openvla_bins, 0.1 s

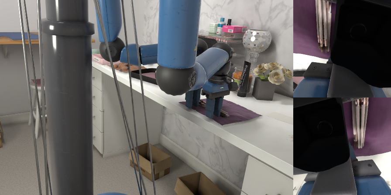R 246 59 968, -3 94 34, 85 -16 50, 26. L 184 25 1059, -3 94 34, -85 15 -50, 26. Base. Camera 1126, 6 -94 -32

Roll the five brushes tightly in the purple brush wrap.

128 129 128 128 128 128 71 128 128 128 128 128 128 69 128 128 128
